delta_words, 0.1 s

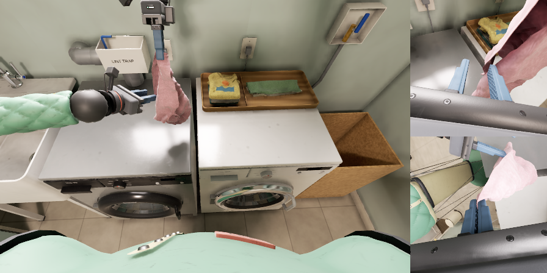R -123 327 489, 0 88 -48, 1 48 88, 2. L -198 487 495, 51 50 70, 81 0 -59, 33. Base. Head 0 56. Camera 723, 0 83 55, 100 0 0

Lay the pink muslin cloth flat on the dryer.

R right 0 tipaway 0 close 2 L right 1 down 5 B500500500
